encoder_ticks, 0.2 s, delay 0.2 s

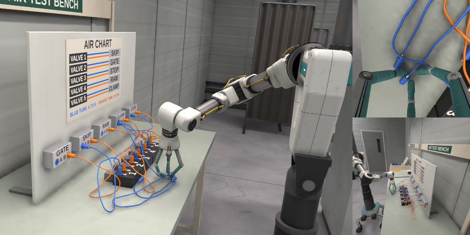R joints 52 52 -83 116 48 -95 82, 475 -301 18, 5 -30 -95, 96 -25 13, 20, tips 0 -16 200, 15 8 199, -14 8 200. Torso joints 485. Base. Camera 183 948 607, 21 -94 -26, -97 -23 7
2638,2643,1103,3369,2599,972,2978,20,0,-16,200,15,8,199,-14,8,200,485,0,0,2048

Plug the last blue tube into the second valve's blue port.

2638,2645,1104,3375,2600,969,2981,20,0,-17,199,14,8,199,-14,8,199,485,0,0,2048
